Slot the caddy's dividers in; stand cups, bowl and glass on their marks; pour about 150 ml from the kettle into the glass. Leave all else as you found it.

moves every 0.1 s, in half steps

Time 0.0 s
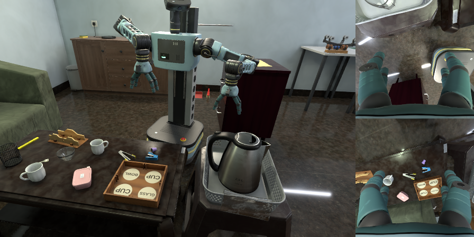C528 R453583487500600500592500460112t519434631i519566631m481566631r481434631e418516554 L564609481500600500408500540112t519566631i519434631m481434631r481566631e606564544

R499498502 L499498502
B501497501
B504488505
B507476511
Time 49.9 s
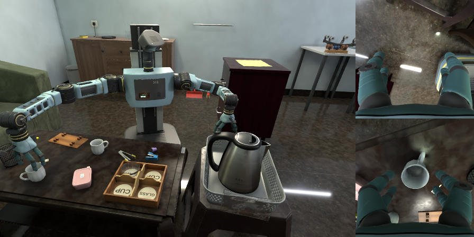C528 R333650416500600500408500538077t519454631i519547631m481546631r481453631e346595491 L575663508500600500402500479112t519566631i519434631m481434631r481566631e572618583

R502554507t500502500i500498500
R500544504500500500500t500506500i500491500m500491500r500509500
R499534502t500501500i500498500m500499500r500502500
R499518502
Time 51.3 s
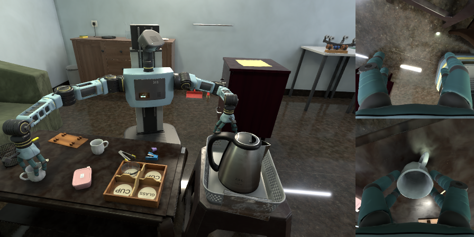C528 R333658417500600500408500538055t519465631i519536631m481536631r481467631e346598492 L575663508500600500402500479112t519566631i519434631m481434631r481566631e572618583

Rt500515498i500478496m500478496r500519496
R500496500t500514497i500478495m500478495r500520495
R500476500m500479495
R500452500
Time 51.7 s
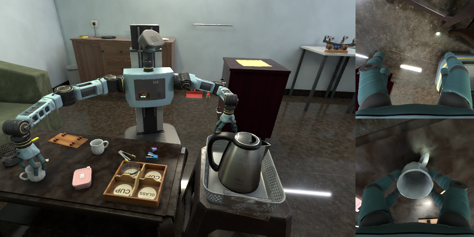C528 R333658416500600500408500538051t519467631i519534631m481534631r481468631e346598492 L575663508500600500402500479112t519566631i519434631m481434631r481566631e572618583

R501420503
R501402503t499513498
R501406503e507460498
R499424502
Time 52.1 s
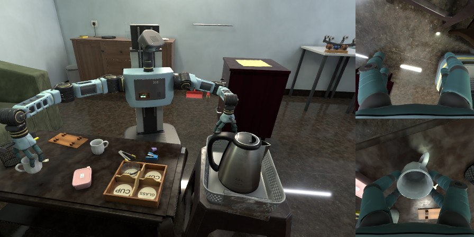C528 R333644417500600500408500538051t519467631i519534631m481534631r481468631e346593492 L575663508500600500402500479112t519566631i519434631m481434631r481566631e572618583

R500452500
hold
hold
hold
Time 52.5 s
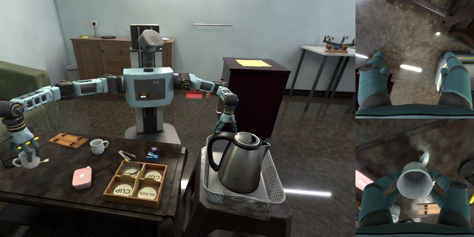C528 R333638416500600500408500538051t519467631i519534631m481534631r481468631e347590491 L575663508500600500402500479112t519566631i519434631m481434631r481566631e572618583

hold
B501503501
B503510503
B506521505
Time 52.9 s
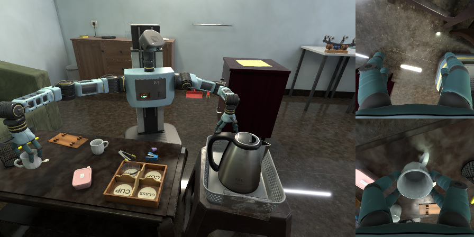C528 R336639415501600500407500538051t519467631i519534631m481534631r481468631e349590491 L577662508500600500402500479112t519566631i519434631m481434631r481566631e574618584

B510532508
B513542511
B515549514
B517556516
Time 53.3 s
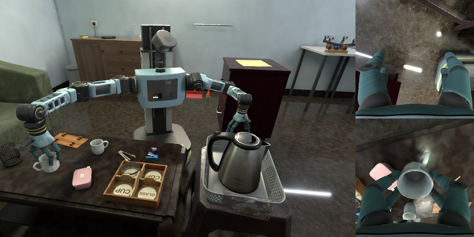C528 R362638410500600500406500534051t519467631i519534631m481534631r481468631e369590486 L599663511500600500403500475112t519566631i519434631m481434631r481566631e591618586

B519560517
B519563517
B519564517
B519562517
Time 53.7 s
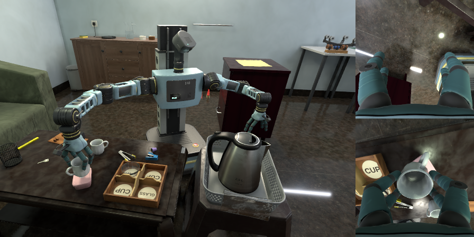C528 R399638404500600500404500530051t519467631i519534631m481534631r481468631e402590480 L631663517500600500405500470112t519566631i519434631m481434631r481566631e618618592

B518558516
B516553514
B514546512
B511538510
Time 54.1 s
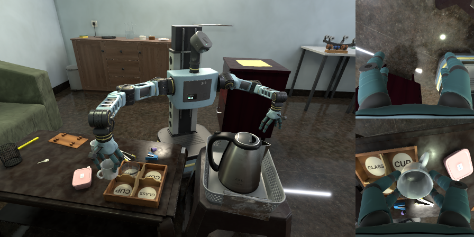C528 R429638400500600500403500526051t519467631i519534631m481534631r481468631e430590477 L656663523499600500406500466112t519566631i519434631m481434631r481566631e641618597

B509528508
R497500503 B506517505
hold
hold
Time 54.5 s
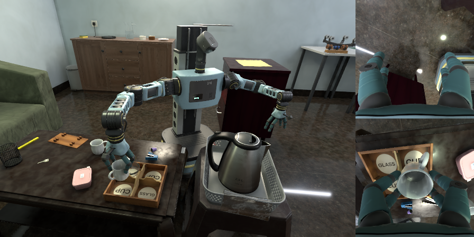C528 R437638399500600500403500524051t519467631i519534631m481534631r481468631e440590475 L663663525500600500406500465112t519566631i519434631m481434631r481566631e650618600

hold
hold
hold
hold
hold
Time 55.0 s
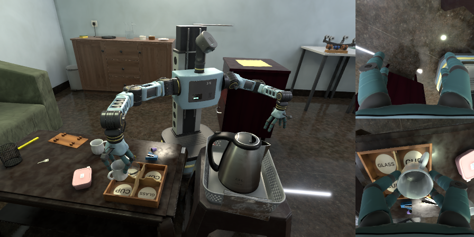C528 R437638399500600500403500524051t519467631i519534631m481534631r481468631e440590475 L663663525500600500406500465112t519566631i519434631m481434631r481566631e649618599

R501502498500510500500
R501506496500518500500
R503510493500526500500
R504512491500530500500
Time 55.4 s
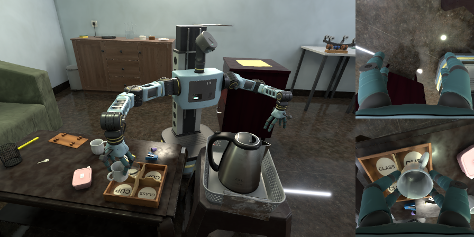C528 R437640398500600500406500534051t519467631i519534631m481534631r481468631e441591475 L663663525500600500406500465112t519566631i519434631m481434631r481566631e650618599

R505512491500530500500
R505510493500526500500
R503506497497518501500
hold
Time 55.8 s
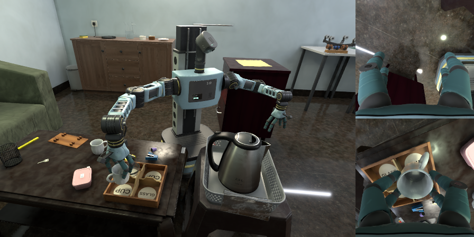C528 R438642397500600500412500547051t519467631i519534631m481534631r481468631e443591473 L663663525500600500406500465112t519566631i519434631m481434631r481566631e650618599

hold
R499496502500500500500
hold
hold
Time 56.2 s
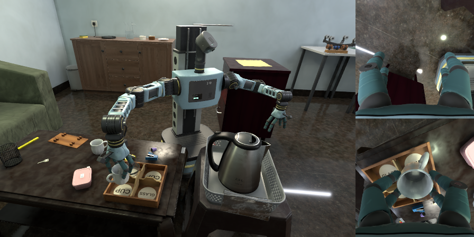C528 R438641397500600500412500547051t519467631i519534631m481534631r481468631e443591473 L663663525500600500406500465112t519566631i519434631m481434631r481566631e650618599

hold
R499516502
R499534502
R499550502
R500556500
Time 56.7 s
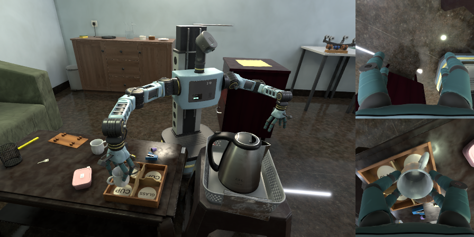C528 R438646397500600500412500547051t519467631i519534631m481534631r481468631e442593474 L663663525500600500406500465112t519566631i519434631m481434631r481566631e650618599

R500556500
R499550502500498500500
R499538502
R499528502
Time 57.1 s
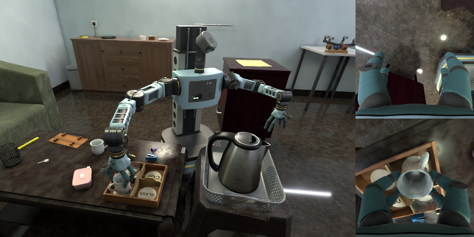C528 R438655397500600500412500547051t519467631i519534631m481534631r481468631e442597473 L663663525500600500406500465112t519566631i519434631m481434631r481566631e650618599

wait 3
R499500502t500510499i500484497m500484497r500514497
Rt500503499i500495499m500495499r500505499
Rt500499500i500501500m500501500r500499500
Rt500497500i500503500m500503500r500497500
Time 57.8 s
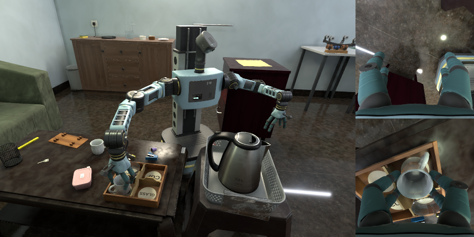C528 R437657397500600500412500547054t519466630i519536631m481535631r481467631e442597473 L663663525500600500406500465112t519566631i519434631m481434631r481566631e650618599

Rt500495500i500505500m500505500r500495500
Rt500490500i500510500m500510500r500489500
Rt500492500i500508500m500508500
Rt500496500i500504500m500505500r500494500
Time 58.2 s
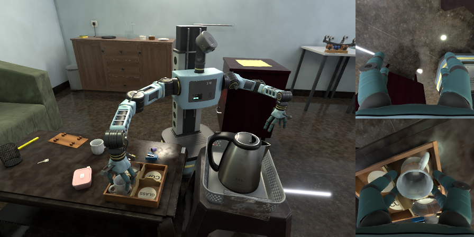C528 R437657397500600500412500547070t519457631i519543631m481542631r481458631e442598473 L663663525500600500406500465112t519566631i519434631m481434631r481566631e650618599

Rm500501500
hold
R500496500
R499476504
R495452509
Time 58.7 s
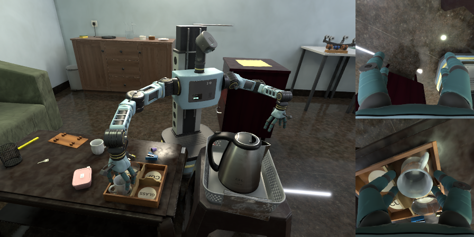C528 R437655397500600500412500547072t519456631i519544631m481544631r481457631e442597473 L663663525500600500406500465112t519566631i519434631m481434631r481566631e650618599

R479436533500502500500
R459436557
R438454583501504498500
R425476602501504498500
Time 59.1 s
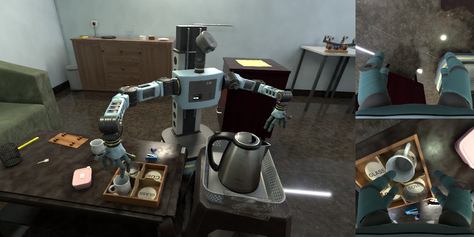C528 R430646406500600500412500548071t519456631i519544631m481544631r481457631e432594481 L663663525500600500406500465112t519566631i519434631m481434631r481566631e650618599

R418492614501506498500
R415500617
R414502619502506501500
R415502617
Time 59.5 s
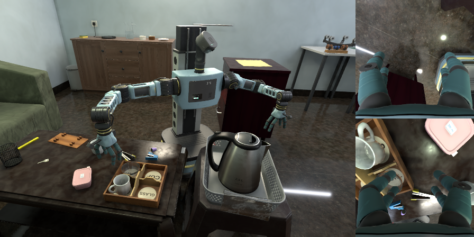C528 R416646425500600499414500550071t519456631i519544631m481544631r481457631e418597499 L663663525500600500406500465112t519566631i519434631m481434631r481566631e650618599

R414502619502506501500e459528606
R414502619e468534606
R414502619503504499500
R416504618503504499500
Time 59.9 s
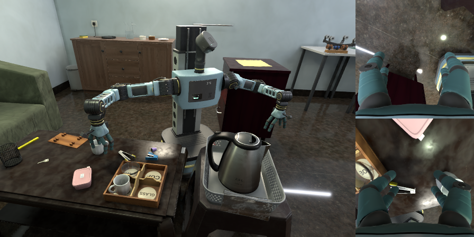C528 R402646445500600500415500553071t519456631i519544631m481544631r481457631e411602518 L663663525500600500406500465112t519566631i519434631m481434631r481566631e650618599

R416502618503506499500
R419502612
R429500597502504501500
R445500576
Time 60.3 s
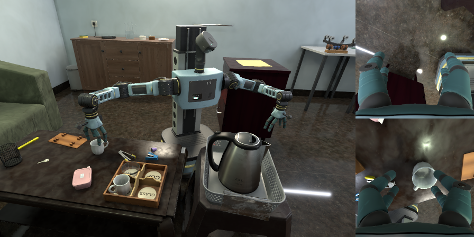C528 R389647462501600500416501555071t519456631i519544631m481544631r481457631e410605533 L663662525500600500406500465112t519566631i519434631m481434631r481566631e650618599

R467500547
R483500523500502500500
hold
R499500502
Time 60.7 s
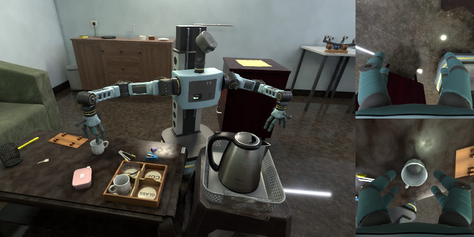C528 R385647466501600500417501556071t519456631i519544631m481544631r481457631e410605537 L663663525500600500406500465112t519566631i519434631m481434631r481566631e650618599

hold
hold
R502520501
R504540501
R505552504502498501500
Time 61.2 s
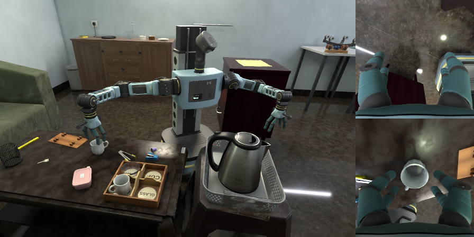C528 R386651466500600500417500556071t519456631i519544631m481544631r481457631e410605537 L663663525500600500406500465112t519566631i519434631m481434631r481566631e650618599

R503552503
R502544501
R500532500
R500520500
